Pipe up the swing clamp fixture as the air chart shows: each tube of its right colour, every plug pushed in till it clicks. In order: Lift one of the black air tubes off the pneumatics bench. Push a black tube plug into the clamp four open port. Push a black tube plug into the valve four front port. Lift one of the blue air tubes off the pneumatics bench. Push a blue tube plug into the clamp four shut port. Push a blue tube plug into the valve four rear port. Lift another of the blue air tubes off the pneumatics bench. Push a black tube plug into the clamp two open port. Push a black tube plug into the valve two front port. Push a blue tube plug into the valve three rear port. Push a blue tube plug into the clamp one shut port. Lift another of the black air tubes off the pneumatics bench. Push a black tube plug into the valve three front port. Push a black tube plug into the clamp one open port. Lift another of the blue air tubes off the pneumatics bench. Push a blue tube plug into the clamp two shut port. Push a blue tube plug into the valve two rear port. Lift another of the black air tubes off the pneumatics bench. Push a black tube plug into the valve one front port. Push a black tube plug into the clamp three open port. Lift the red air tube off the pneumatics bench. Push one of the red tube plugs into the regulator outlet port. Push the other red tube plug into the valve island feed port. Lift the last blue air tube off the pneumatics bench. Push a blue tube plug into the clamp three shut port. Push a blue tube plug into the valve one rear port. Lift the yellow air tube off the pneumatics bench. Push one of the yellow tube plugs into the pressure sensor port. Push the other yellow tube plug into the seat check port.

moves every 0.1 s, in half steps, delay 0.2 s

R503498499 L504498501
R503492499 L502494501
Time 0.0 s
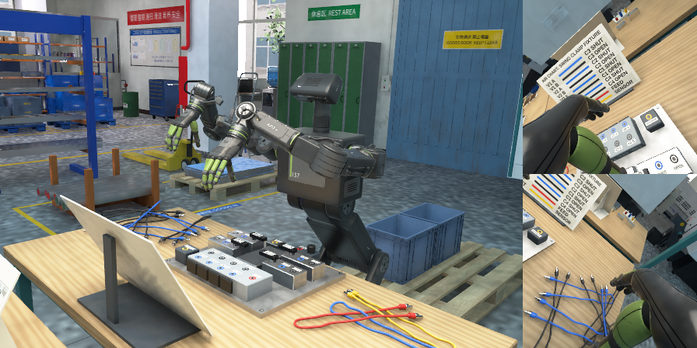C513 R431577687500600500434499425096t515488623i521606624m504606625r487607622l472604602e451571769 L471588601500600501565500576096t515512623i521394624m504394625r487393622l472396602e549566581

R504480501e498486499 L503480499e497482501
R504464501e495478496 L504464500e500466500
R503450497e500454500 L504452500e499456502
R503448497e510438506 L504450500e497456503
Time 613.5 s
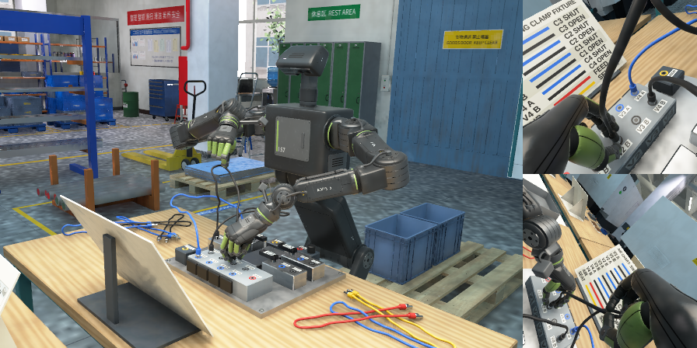C513 R473576593488595470491469405000t517534607i519550608m507545563r490543556l478542551e431567681 L484631564486597521592505538012t515467624i524439626m506440625r490460566l479461560e588567564

Lt501492497i499506498m500503498r500500499l500500499
Lt502485494i498510496m499506496r500500497l500500497
Lt502482494i498511496m499508496
Lr500500497l501500497
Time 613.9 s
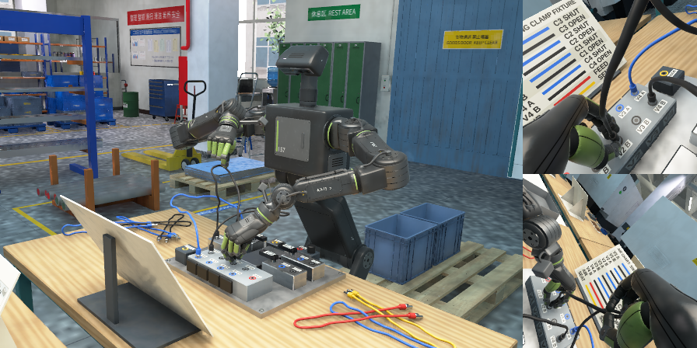C513 R473576593488595470491469405000t517534607i519550608m507545563r490543556l478542551e431567681 L484631564486597521592505538008t515464623i524441626m506443625r490460565l479461559e588567564

L500500504t502483494i498511496r500500497
L499502504t502483493l501499498
L500506504r500500497l500500498
L500508504t502480492i497513495m500509496l500500498
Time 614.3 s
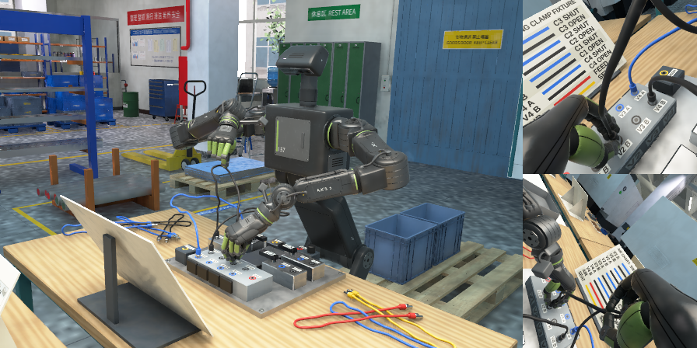C513 R473576593488595470491469405000t517534607i519550608m507545563r490543556l478542551e431567681 L484631564486597520592506538006t515463623i524441625m506444624r490460561l479461556e588567564

L500510504t503478490i497514494m500510495r500499497l500500498
L500512504t503477490i496515494l500499498
L502516505
L502518505r500499499l500499499
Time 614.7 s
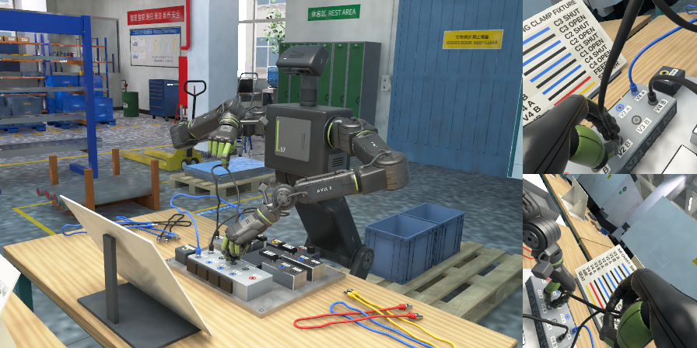C513 R473576593488595470491469405000t517534607i519550608m507545563r490543556l478542551e431567681 L484631563485597520592506538005t515462623i525442625m506444624r490460558l479460553e588568564

L504520506
L503522508
Lr499499499l500499499
hold
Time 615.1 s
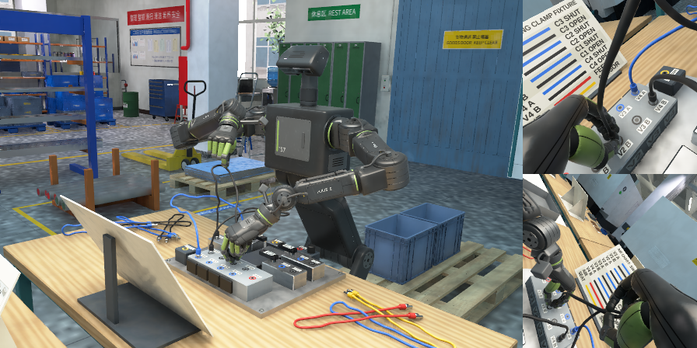C513 R473576593488595470491469405000t517534607i519550608m507545563r490543556l478542551e431567681 L484632563484597520592507538005t515462623i524441625m506444624r490459557l478459552e588568564

hold
L502510507
L502506507
L502502507t502478491i497516494r500499500
L502500507t501483494i498512496m500507497
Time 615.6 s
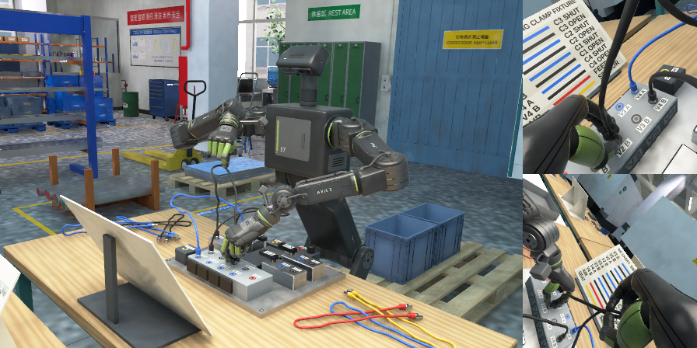C513 R473576593488595470491469405000t517534607i519550608m507545563r490543556l478542551e431567681 L484632563485597520592506538005t515462623i524441625m506444624r490458556l478458551e588568564

L502500507t500494498i499504499m500503499
Lt500501500i500499500m500499500r500501500
Lt500503500i499497500m500497500
Lt500505500i499496500m500495500
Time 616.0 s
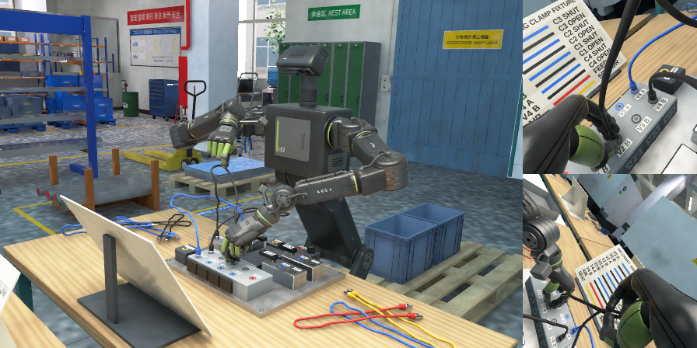C513 R473576593488595470491469405000t517534607i519550608m507545563r490543556l478542551e431567681 L484632563486597520592506538006t515463623i524440626m506443625r490457556l478458551e588568564

L500498504t500508500i500495499m500493500r500500503l500502504
Lt500506501i500497499m500492500r500501504l500501503
Lm500496501r500501507l501502505
L500494500t500506501i500495500m500494501l501500503
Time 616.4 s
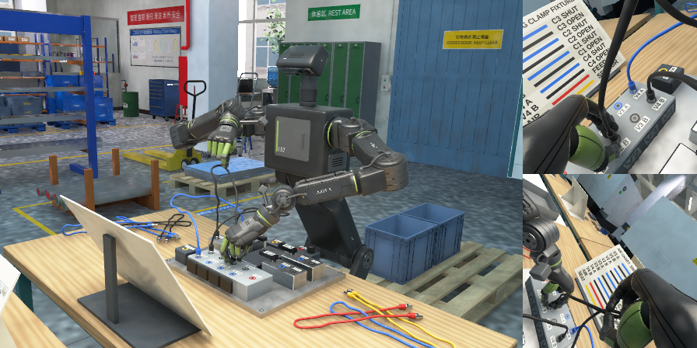C513 R473576593488595470491469405000t517534607i519550608m507545563r490543556l478542551e431567681 L485633564486597521592505538021t515470623i524434625m506435624r490459559l478460554e588568564

L501474498r500501504l500500503
L503450493t500505500r500500502l500500502
L509432478500502500500r500500502
L516422465501508498500l500500501
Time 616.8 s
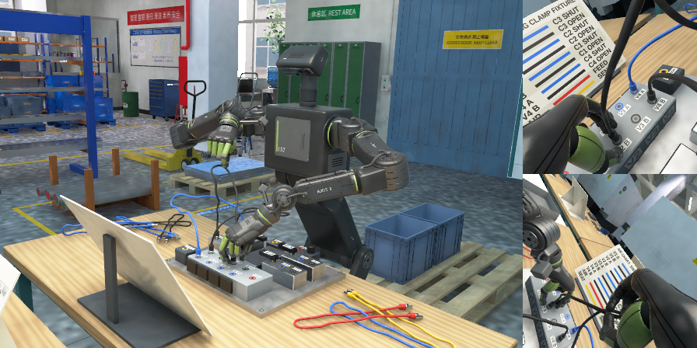C513 R473576593488595470491469405000t517534607i519550608m507545563r490543556l478542551e431567681 L485629563486597521592505538030t515475624i524430625m506430625r490460564l478460557e589566564

L526418456501512498500l500500501e517466500
R503500503 L531416454501516498500
R515508506503500499500 L538416457501516496500
R529516509504500500500 L543416461501516496500l501501501
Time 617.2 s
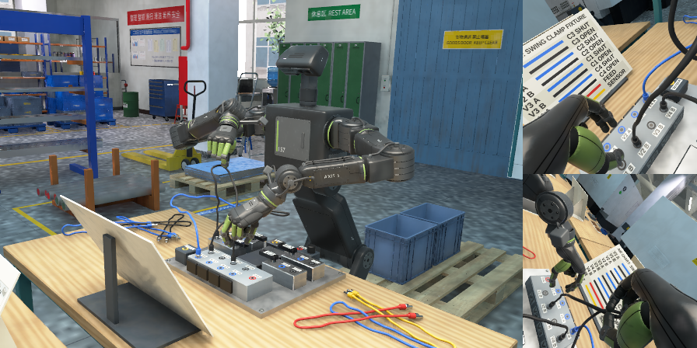C513 R473576593488595470491469405000t517534607i519550608m507545563r490543556l478542551e431567681 L490611554489597522595504530033t515477624i524429625m506429625r490460566l478460559e594559564

R542520512506500500500 L547416462499518497500
R549524512507500498500 L547418467499518497500
R551526511509500499500 L546424471501516496500
R553528512509500499500 L540430475501514496500
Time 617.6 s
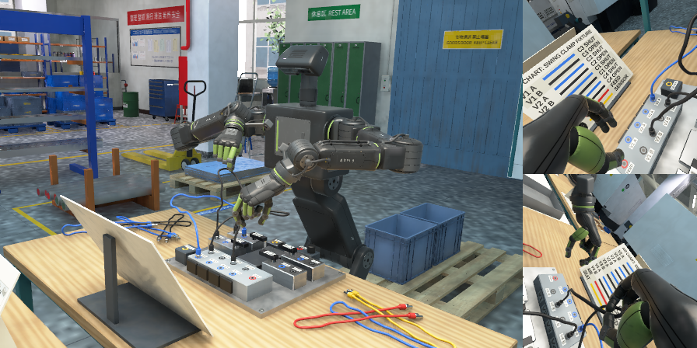C513 R480580594488596474491473404000t517534607i519550608m507545563r490543556l478542551e434568677 L499595546493597523598503519033t515477624i524429625m506429625r490460566l479461560e597555565

R551528511509500499500 L532444478501512496500
R549526512509500499500 L524456483499510497500e490480498
R541520511507500498500 L513474494
R533516509504500500500t501508496
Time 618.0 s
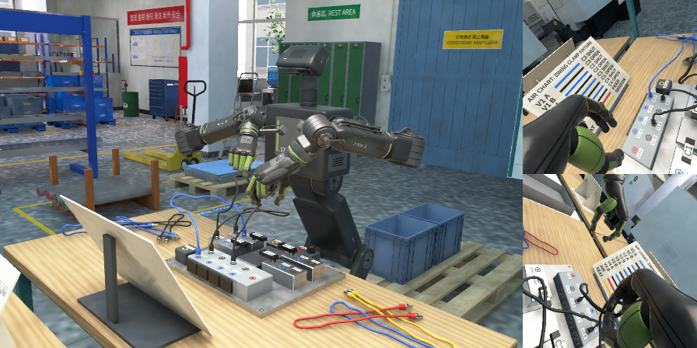C513 R491587596489597480490479403000t517534607i519550608m507545563r490543556l478542551e439570670 L507582540497597525600501509033t515477624i524429625m506429625r490460566l479461560e596552565

R519508507t500501500i500501499m500500502r500499502l500499501 L501498503
R507502505t499490504i497519505m500499507r500498507l501499503
Rt496478507i496529506r500498506l501497506
Rt497480505i496529505m500499508l501498507
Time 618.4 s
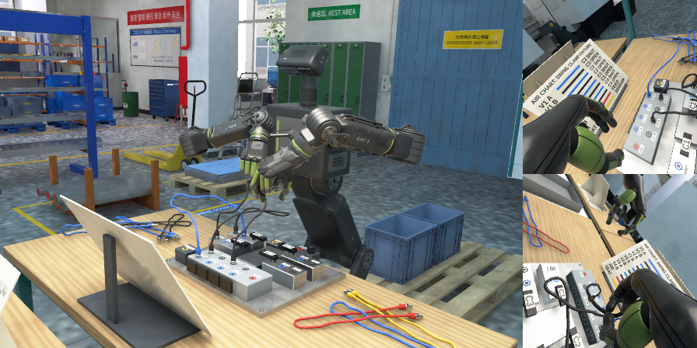C513 R497590597489598483490482402002t517533608i519554609m507544565r490541558l478541552e442571667 L509580539498597524600500507033t515477624i524429625m506429625r490460566l479461560e596551565

Rt499486502m500500506r500500503
R499494502t500493503i499510506r500500503l500500502
R499480502t501492510i500506510m499501503r500500504l500500501
R499460504t502494509i501503508r500500503
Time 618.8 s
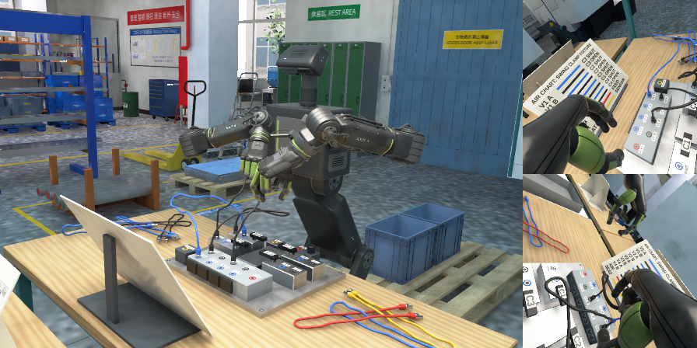C513 R497590597489598483490482402036t514512614i515583615m507543573r490541563l479539559e442571667 L508580539498597524600500507033t515477624i524429625m506429625r490460566l479461560e596551565

R491444512t502497506i500503504r500500501e494462498
R482436519500496500500t500500502e483448511
R464438531500486500500t500499501i500501501e464458538
R451446543500478500500t499498500 L498496506500500500500
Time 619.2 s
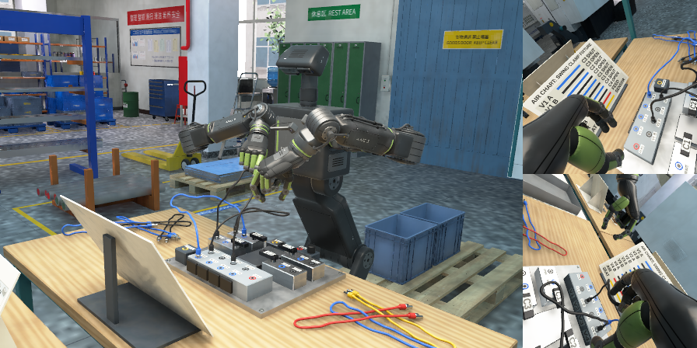C513 R496581598489598483491482402047t516505624i515590625m506544575r490540566l479539559e440563667 L509580539498597524600500507033t515477624i524429625m506429625r490460566l479461560e596551565

R445460547501474498500m501500500
R448470544501476498500m501500499
R458478537500480500500
R467482530500484500500
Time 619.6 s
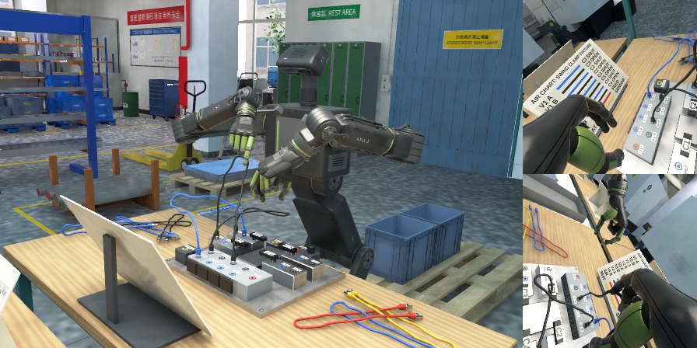C513 R484570608493598482508483402049t515503624i515590625m506544575r490540566l479539559e430561681 L508580539498597524600500507033t515477624i524429625m506429625r490460566l479461560e596551565

R482488519
R495494509500498500500
hold
hold
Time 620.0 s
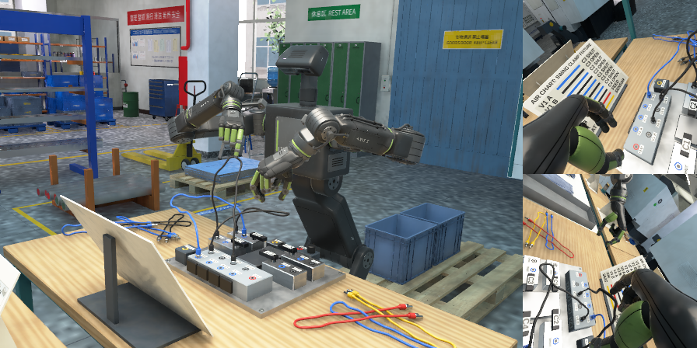C513 R480568612494598481516482403049t515503624i515590625m507544575r490540566l479539559e427562687 L508580539498597524600500507033t515477624i524429625m506429625r490460566l479461560e596551565

R493476506
R484454513
R460448525501498503500
R437458536502498507500t500502498i500497495
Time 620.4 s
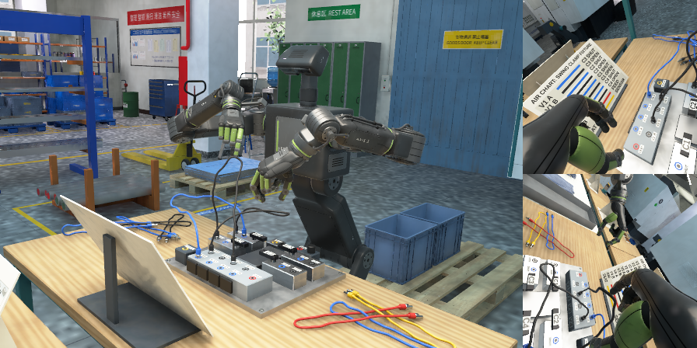C513 R479565612494598481516483403049t515503624i515590625m507544575r490540566l479539559e427559688 L508580539498597524600500507033t515477624i524429625m506429625r490460566l479461560e596551565

R417474543503496510500t501508492i501488482
R407488546502494511500t501512483
R403496546504494512500i501491489
R403502546504496512500t500509491i501491498
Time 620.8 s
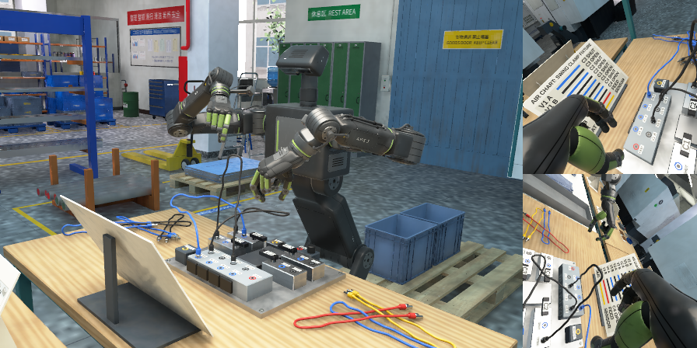C513 R461557621488598483520485403034t516512616i516578610m507544575r490540566l479539559e423557700 L508580539498597524600500507033t515477624i524429625m506429625r490460566l479461560e596551565

R405504545503496514500t501509497i501495500
R405506545503496514500t501505499i501495500
R405512545503494514500
R405520545503494514500t500501500
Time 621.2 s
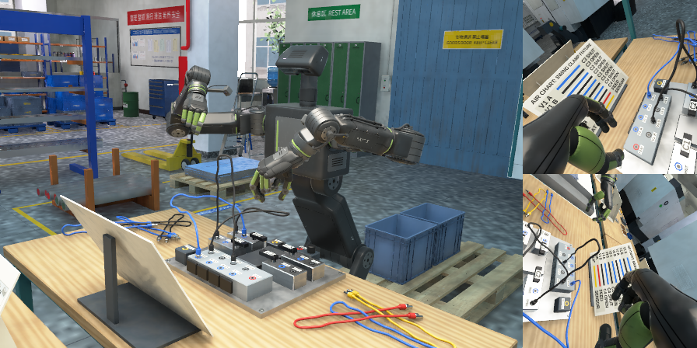C513 R443558629480597484524489403021t517522607i517571608m507544575r490540566l479539559e421560715 L508580539498597524600500507033t515477624i524429625m506429625r490460566l479461560e596551565

R408528544503496514500
R411534541503496514500t500502500
R415544538503496514500t500500499i500498499m500500499r500500499
R417552537502496516500t500501500i499500500m500499500r500500499
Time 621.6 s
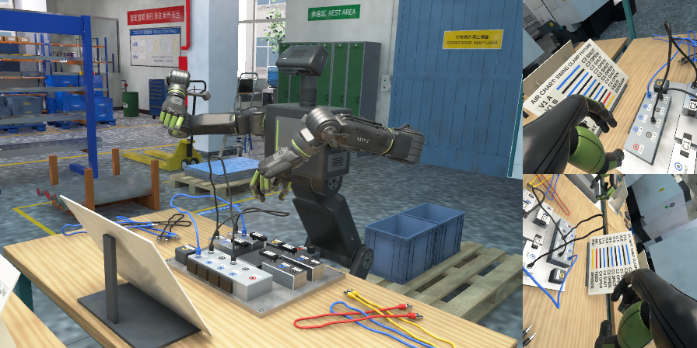C513 R422563638471595486528494404018t517524607i517569608m507544575r490540566l479539559e421564728 L508580539498597524600500507033t515477624i524429625m506429625r490460566l479461560e596551565

R422560534502496516500i500501500r500499500e512514552
R429566533503496514500r500500501
R433572530501498513500
R435576529501498513500 L502498501
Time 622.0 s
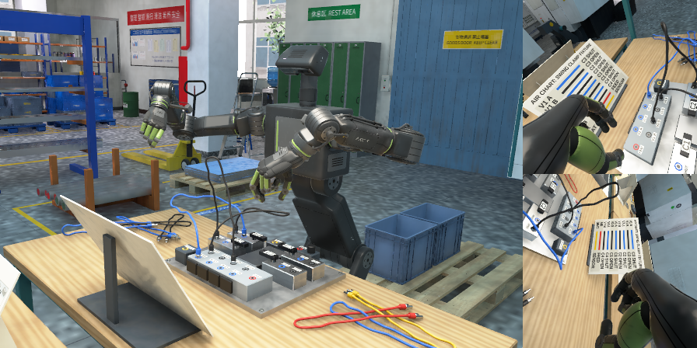C513 R401577647460591487532501405016t517525606i517569608m507543575r490540566l479539559e424567740 L508580539498597524600500507033t515477624i524429625m506429625r490460566l479461560e596551565

R437578525501496515500
R436578522502496516500
R436578520503496514500
R435578518501498513500
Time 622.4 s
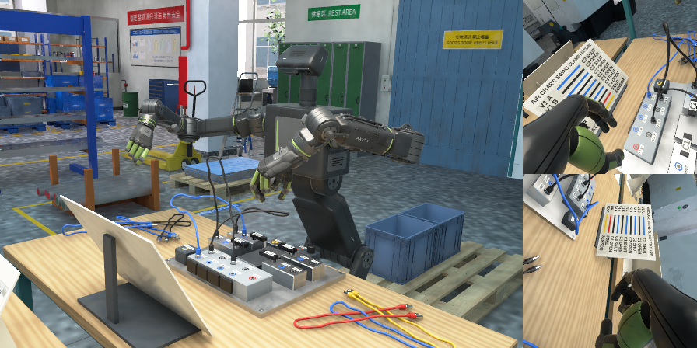C513 R388593652452587487534505406016t517525606i517569608m507543575r490540567l479539559e427572746 L508580539498597524600500507033t515477624i524429625m506429625r490460566l479461560e596551565

R435578513501498515500
R436578510501498515500
R438578506501498515500
R438576504501498515500
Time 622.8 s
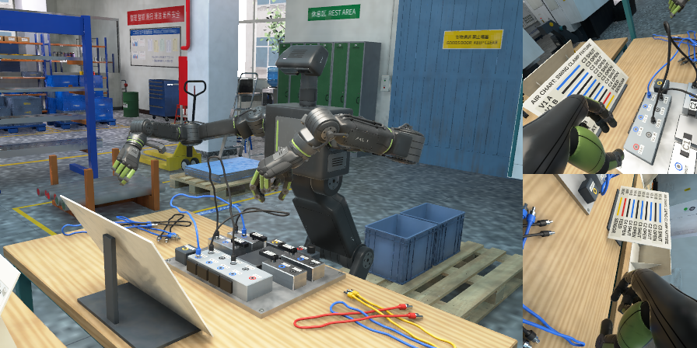C513 R373610655444582487535510407016t517525606i517569608m507543575r490540567l479539559e428577745 L508580539498597524600500507033t515477624i524429625m506429625r490460566l479461560e596551565

R445568502500498511500
R452558501499498508500
R461546500
R472534500
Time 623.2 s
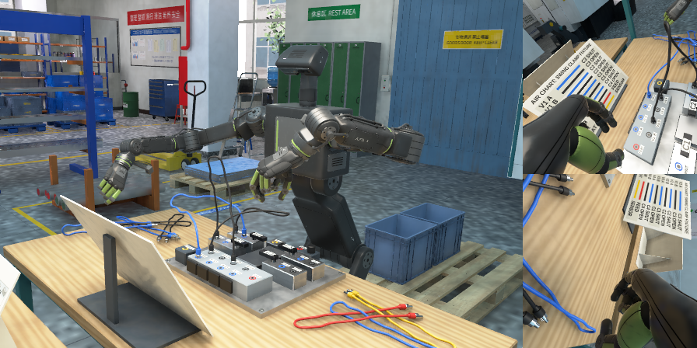C513 R360626656437577487536513408016t517525606i517569608m507543575r490540567l479539559e428584739 L508580539498597524600500507033t515477624i524429625m506429625r490460566l479461560e596551565

R486514499
R498502499
hold
hold
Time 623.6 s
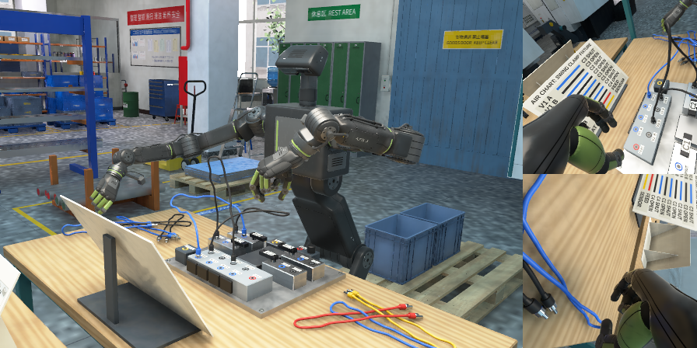C513 R354633655436576486536513408016t517525606i517569608m507543575r490540567l479539559e428586735 L508580539498597524600500507033t515477624i524429625m506429625r490460566l479461560e596551565

hold
hold
R502496501
R503496499
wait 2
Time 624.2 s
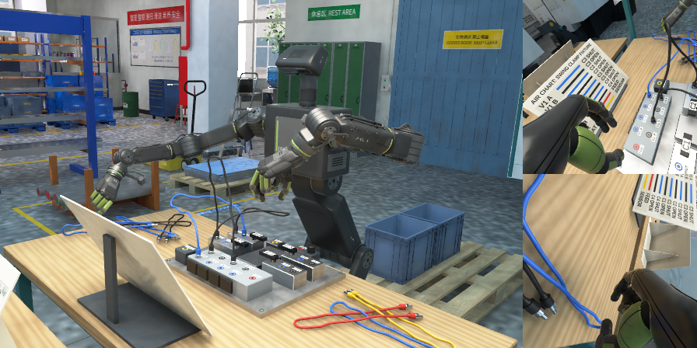C513 R355633655436576486536514408016t517525606i517569608m507543575r490540567l479539559e428586735 L508580539498597524600500507033t515477624i524429625m506429625r490460566l479461560e596551565

hold
R487512499t500502499i500498499m500500499r500500499
R472530495t500505499i500496499m500500497r500500497l500500498
R468536494t500501500i500499500m500501500r500500499l501500500
R470534495t500503500i500498500m500500499r500500499l500500499
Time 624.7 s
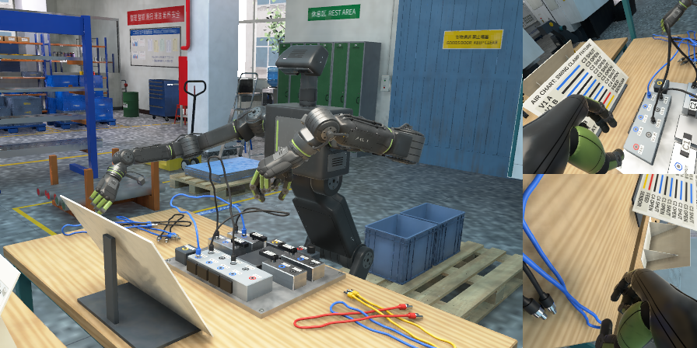C513 R353635655436576486536514408015t517526606i517568607m507543574r490540566l479539559e428588731 L508580539498597524600500507033t515477624i524429625m506429625r490460566l479461560e596551565

R475528497t500499500i500500501m500500501r500500501l500500501
R482522497501502503500t500501499i500497499m500500499r500501500l500501500
R486514499t500499500i500499500m500500501r500500501l500500501
R491510501t500503500i500497499m500500499r500500499l501500499
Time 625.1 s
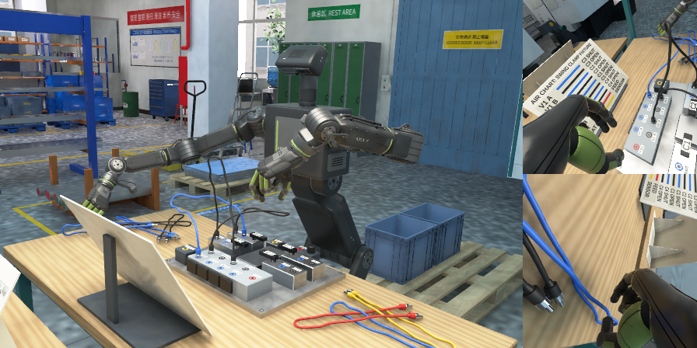C513 R346643653436576487536514408012t517528606i517566607m507543573r490540565l478539559e428589721 L508580539498597524600500507033t515477624i524429625m506429625r490460566l479461560e596551565

Rt501500501i500501501m500500501r500500501l500500501
R500498500
Rr500500501l500500501
Rt500504500i501495500
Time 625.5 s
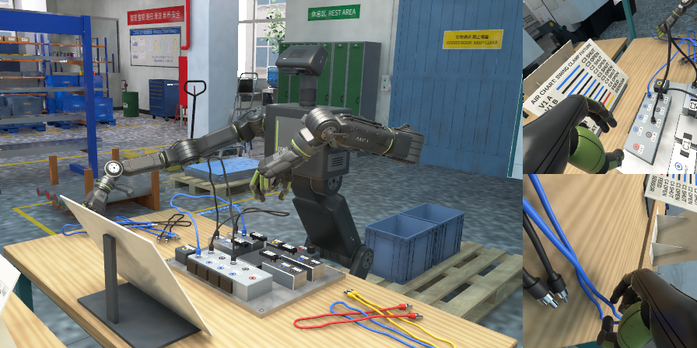C513 R344645653436576487535514408010t518529606i518565607m507543573r490540566l479539559e428589718 L508580539498597524600500507033t515477624i524429625m506429625r490460566l479461560e597551565

Ri500495500
Rt499504500i500495500
Rt500503500i501495500
Ri501495500
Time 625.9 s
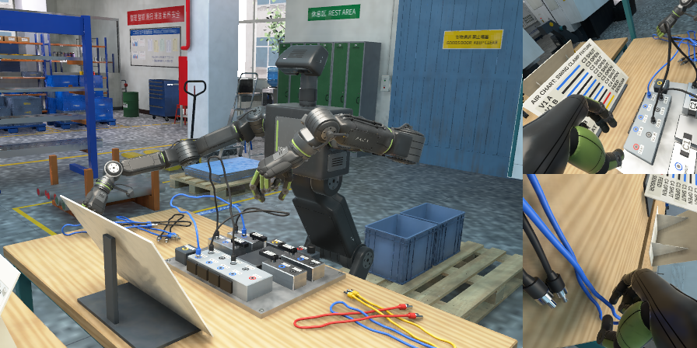C513 R344645653436576487535514408006t518532606i518561608m507543574r490540566l479539560e428589717 L508580539498597524600500507033t515477624i524429625m506429625r490460566l479461560e597551565

Rt500502500i500495500
Rt500502500i500495500
Rt500503500i501495500
Rt500503500i501495499
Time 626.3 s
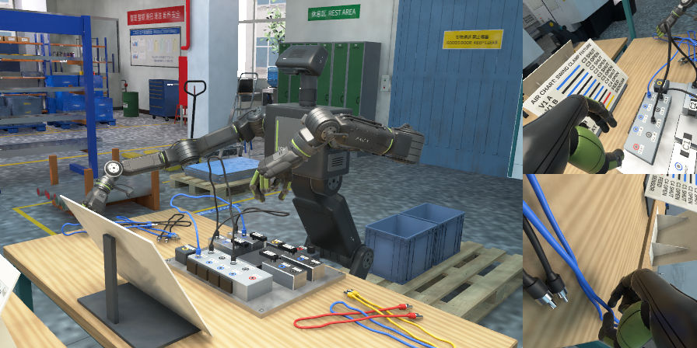C513 R344645653436576487535514408000t518535607i519555608m507543574r490540566l479539560e428589718 L508580539498597524600500507033t515477624i524429625m506429625r490460566l479461560e597551565

Rt500504499i501494498
Rt500505499
Rt500502498i500497498
Rt500505497i501495497m500500499r500500498l500500499
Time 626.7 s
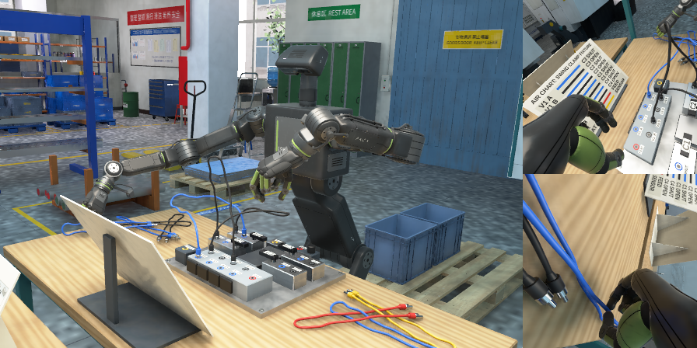C513 R344645653436576487535514408000t518536607i519553609m507543574r490540566l479539560e428589718 L508580539498597524600500507033t515477624i524429625m506429625r490460566l479461560e597551565

Rt500508496i501492495m500500497r500500497l501500497
Rt500508496r500500497
Rm500500497r500500497l501501497
Rm500500497r500500497
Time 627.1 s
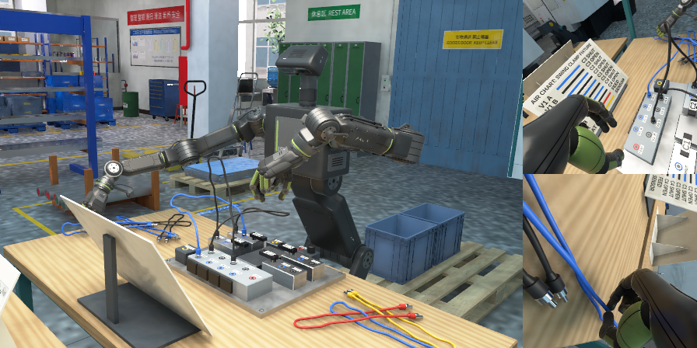C513 R344645653436576487535514408000t518536607i519552609m507543572r490540564l479539558e428589718 L508580539498597524600500507033t515477624i524429625m506429625r490460566l479461560e597551565

Rm500500497r500500497l500500498
Rm500500497r500500497l500500498
R504496501m500500497l500500498
R506480502m500500497r500501497l500501498
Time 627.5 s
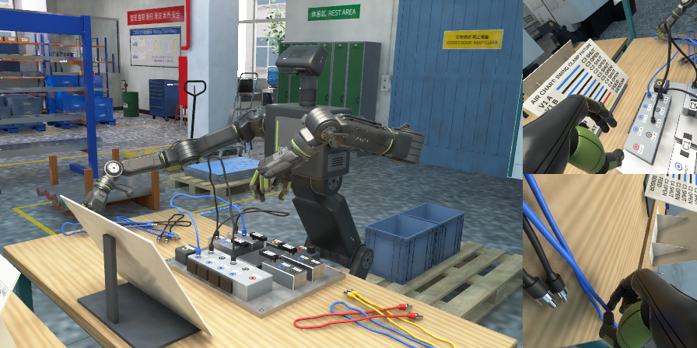C513 R344645653436576487535514408000t518536607i519552609m507544568r490540560l479540554e428589718 L508580539498597524600500507033t515477624i524429625m506429625r490460566l479461560e597551565

R509462505m500500497l500501498
R514442508498498499500e491478539
R522428511497496497500m500501498r499501499l500501499
R532420517491492490500l500501499
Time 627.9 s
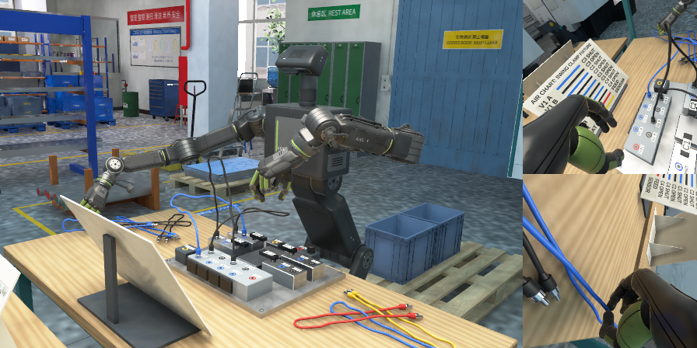C513 R346638653436576486536514408000t518536607i519552609m507544564r490541557l478541552e427587723 L508580539498597524600500507033t515477624i524429625m506429625r490460566l479461560e597551565

R541418520486486482500
R546420524483484478500r500501499
R550424526481484478500
R554428527482484476500r500501499
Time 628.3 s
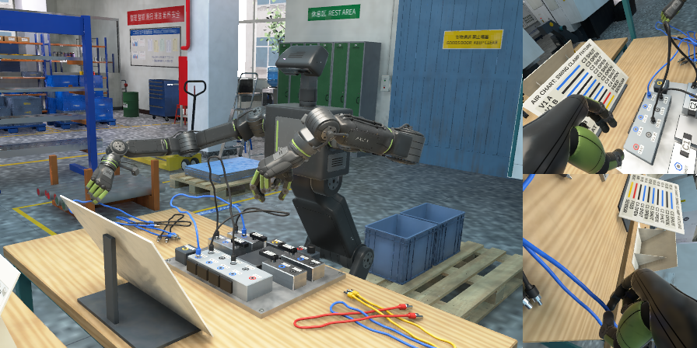C513 R354621657446580474544501410000t518536607i519552609m507545563r490542556l478542551e426582735 L508580539498597524600500507033t515477624i524429625m506429625r490460566l479461560e596551565

R558430527482484476500
R560432528483484476500
R563434526484484475500
R566436528482486474500
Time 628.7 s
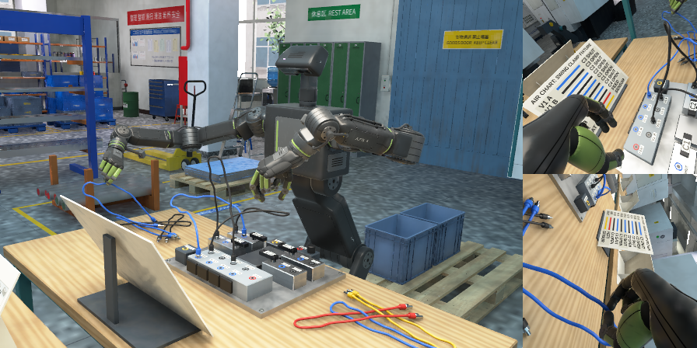C513 R369604662466584457554479418000t518536607i519552609m507545563r490543556l478542551e428579744 L508580539498597524600500507033t515477624i524429625m506429625r490460566l479461560e596551565

R569440527484486475500e514484542
R569440527485486473500e514476542
R567438526485488473500e513480537
R562434522485488473500
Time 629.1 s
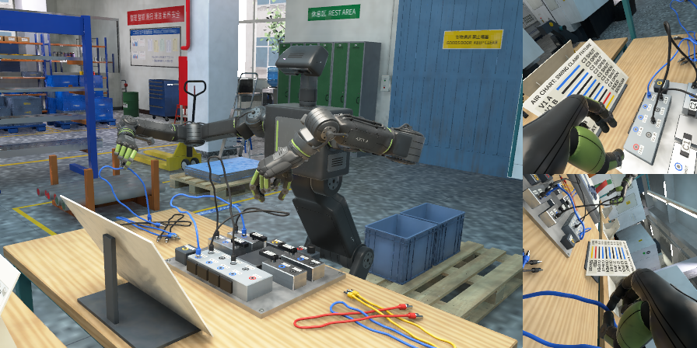C513 R382593667484583446556462426000t518536607i519552609m507545563r490543556l478542551e431575754 L508580539498597524600500507033t515477624i524429625m506429625r490460566l479461560e596551565

R557428518485488473500
R549420512487488473500
R539416509488490476500
R532412502492494482500
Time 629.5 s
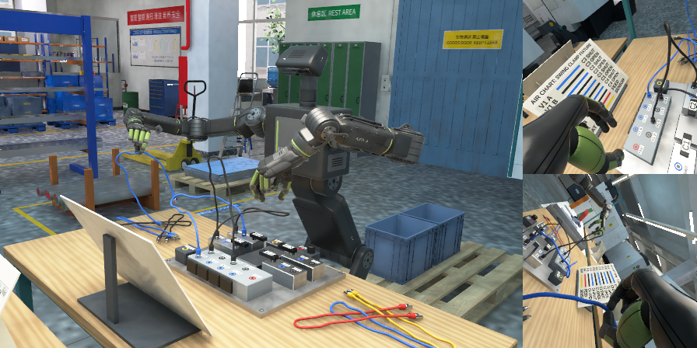C513 R395577670505578437552444435000t518536607i519552609m507545563r490543556l478542551e433571759 L508580539498597524600500507033t515477624i524429625m506429625r490460566l479461560e596551565

R525408497495496490500
R519408490e483482476
R514410482
R509416467
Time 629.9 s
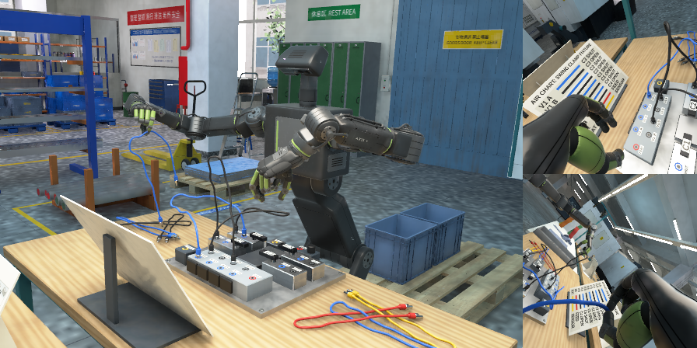C513 R401558669514574434549437440000t518536607i519552609m507545563r490543556l478542551e431569757 L508580539498597524600500507033t515477624i524429625m506429625r490460566l479461560e596551565

R502426449
R500436434
R498448426
R499458431
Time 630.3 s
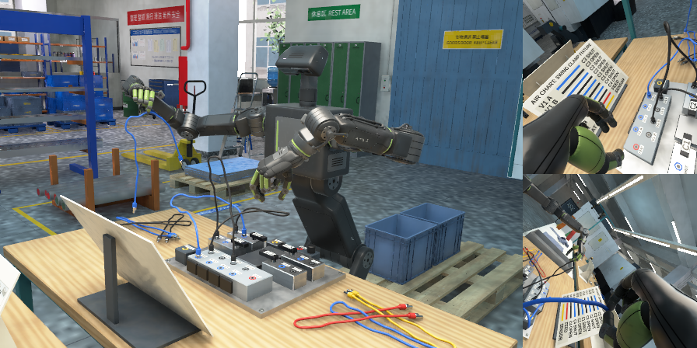C513 R401541657514574434549437440000t518536607i519552609m507545563r490543556l478542551e424566742 L508580539498597524600500507033t515477624i524429625m506429625r490460566l479461560e596551565

R498468439
R498476454
R500484468
R499490485
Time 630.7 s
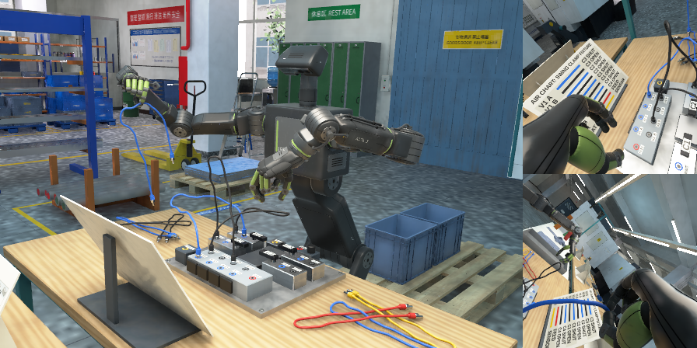C513 R400535645514574435549437440000t518536607i519552609m507545563r490543556l478542551e421561728 L508580539498597524600500507033t515477624i524429625m506429625r490460566l479461560e596551565

hold
hold
R503498503
hold
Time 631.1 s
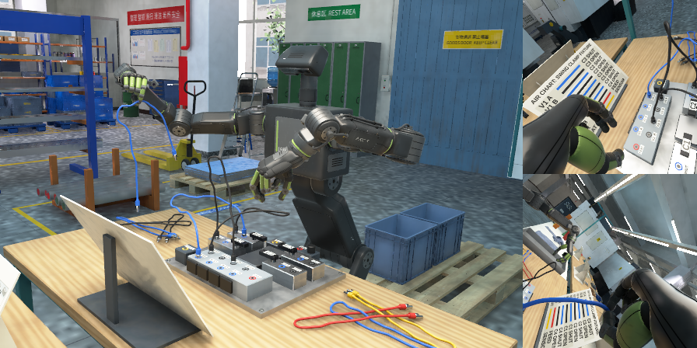C513 R400534643514574434549437440000t518536607i519552609m507545563r490543556l478542551e421561726 L508580539498597524600500507033t515477624i524429625m506429625r490460566l479461560e596551565

hold
hold
hold
hold
